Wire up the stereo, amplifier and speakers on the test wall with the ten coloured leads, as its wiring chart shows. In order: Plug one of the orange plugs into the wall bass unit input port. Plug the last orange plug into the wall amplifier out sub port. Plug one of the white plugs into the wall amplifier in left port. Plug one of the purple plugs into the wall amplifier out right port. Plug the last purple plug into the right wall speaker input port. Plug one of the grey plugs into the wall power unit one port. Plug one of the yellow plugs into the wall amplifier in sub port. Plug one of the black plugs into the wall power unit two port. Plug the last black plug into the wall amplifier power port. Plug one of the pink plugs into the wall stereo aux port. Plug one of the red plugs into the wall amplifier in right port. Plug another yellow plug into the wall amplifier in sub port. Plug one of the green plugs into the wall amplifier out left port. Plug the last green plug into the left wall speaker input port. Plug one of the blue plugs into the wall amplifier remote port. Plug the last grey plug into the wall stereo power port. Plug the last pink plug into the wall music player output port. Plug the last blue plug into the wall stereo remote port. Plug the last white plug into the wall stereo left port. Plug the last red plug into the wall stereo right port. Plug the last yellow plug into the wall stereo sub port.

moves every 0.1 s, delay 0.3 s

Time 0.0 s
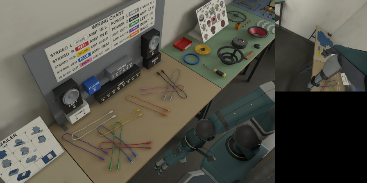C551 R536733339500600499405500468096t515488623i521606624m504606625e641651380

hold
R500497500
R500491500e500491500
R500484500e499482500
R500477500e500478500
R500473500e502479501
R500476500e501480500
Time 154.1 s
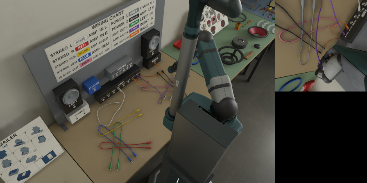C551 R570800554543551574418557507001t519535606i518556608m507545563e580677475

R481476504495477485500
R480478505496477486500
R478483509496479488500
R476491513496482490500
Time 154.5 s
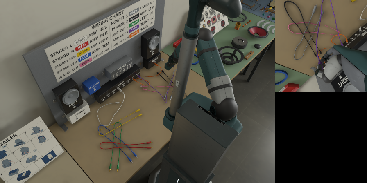C551 R561790556528549583437575477001t519535606i518556608m507545563e577671470

R475504519498488494500
R475515523499494498500
R478517522500497500500
R480514520501498500500
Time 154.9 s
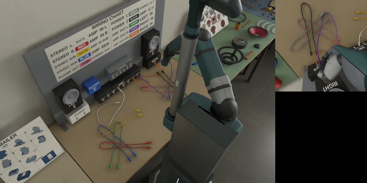C551 R550784561511550586461582457001t519535606i518557608m507545563e574670469

R483509516501498500500
R485505513
R489503510t501510494i502491495
R493502506500499500500t501507496i501494497
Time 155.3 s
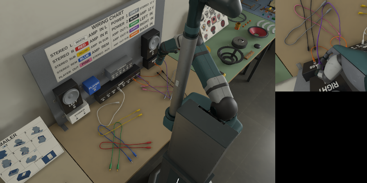C551 R541791570507550586464582455001t519535606i518557608m507545563e569683474

R496501503t501505497i501495498
R498500502
Rt500506497
hold
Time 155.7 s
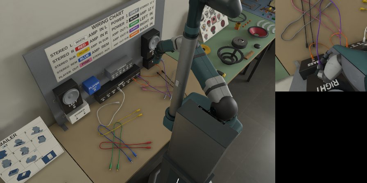C551 R537792574506550586465582455001t519534606i519557608m507545563e567690475

hold
hold
hold
hold
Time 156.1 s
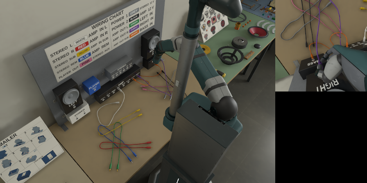C551 R536792574506550586465582455001t519534606i519557608m507545563e567691476

R500501502500496498500
R500501504500492496500
R498501505500494497500
R496500505
R496500504
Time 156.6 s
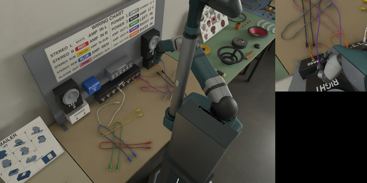C551 R536792575504550586467582454001t519534606i519557609m507545563e567692476

R496500503
R495499503
R494498502
R495498502t500507497i501494497
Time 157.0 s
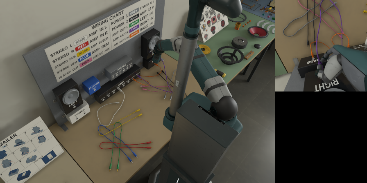C551 R535793577501550587472583452001t519534606i519557609m507545563e567695476

Rt500508496i501493496
Rt500509495i501492495
Rt500510495i502491495
Rt500511494i502490494
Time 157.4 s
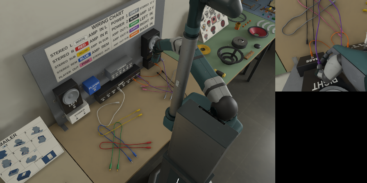C551 R533792578501550586471583452001t519535606i519557609m507545563e566696476

Rt500512494i502489494
Rt501514492i503487492
R499499501500500500500t501520488i504482488
R498498501t502521487i505481487
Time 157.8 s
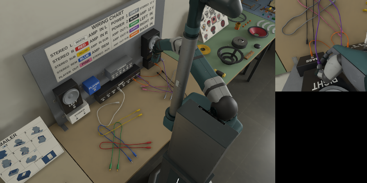C551 R533792578501550587471583452001t519535606i519557608m507545563e566696476

R496497504i505480486
R494496507
R493497509
R493498510
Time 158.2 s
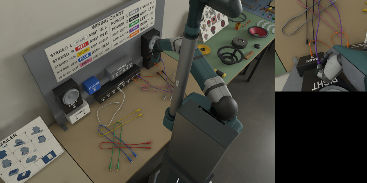C551 R533792578501550586471583452001t520535606i518557609m507545563e566696476

R493499510
R494501507t499520486i504482489
R493500506
R492499505t498522485i504482489
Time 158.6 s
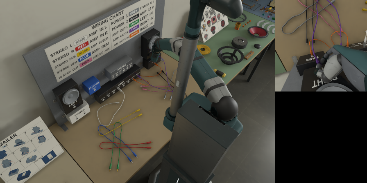C551 R532791580501551586471583452001t522535607i519556607m507545563e565699477

R493498505
R493497505500500500500
R495497505
hold
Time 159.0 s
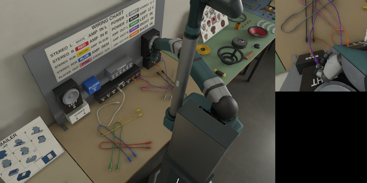C551 R530792581501551586471583452001t522534607i519556607m507545563e565702477

R498498504
R500501501t501516491i504484490
hold
Rt501516490i504484489
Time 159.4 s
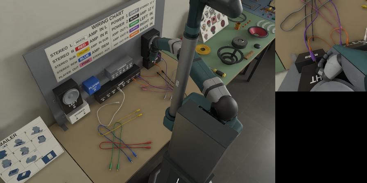C551 R529791582501551586471583452000t520541603i520551605m507545563e564703477

Rt501518488i504483487
Rt501516490i504485489m500500501
Rt499506497i501495495m499500503
Rt498493500i499509500m499499506
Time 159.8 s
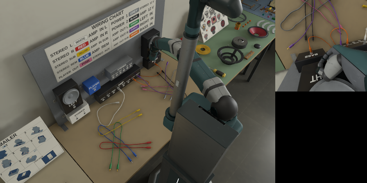C551 R529791582501550586471583452000t520541605i519550607m507545563e565704477

Rt498487502i498515501m500499509
Rt498485503m500499507
Rt497485504i499508501m500500505
Rt496489502
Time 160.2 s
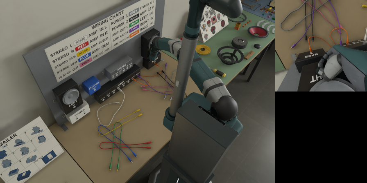C551 R529791582501550586471583452000t520541604i519553606m506545566e565704477

Rm500500502
R500497499t495495500
R502495493
R505493485t495499500i500499500
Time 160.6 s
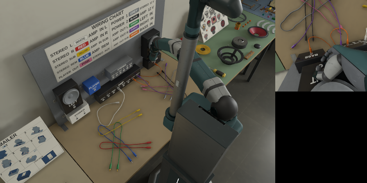C551 R529792582501551586471583452012t520528607i518566608m506544573e565703477

R508490478t497500500
R509490475t500503499
R508491477500499500500t502504500
R505493483
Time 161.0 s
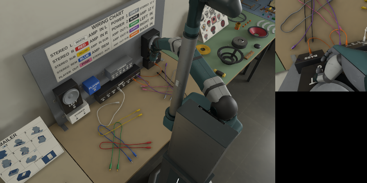C551 R530790579501550586471583452016t516524607i518566608m506544574e565697476

Rt502502500
R501500498
Rt501501500
hold
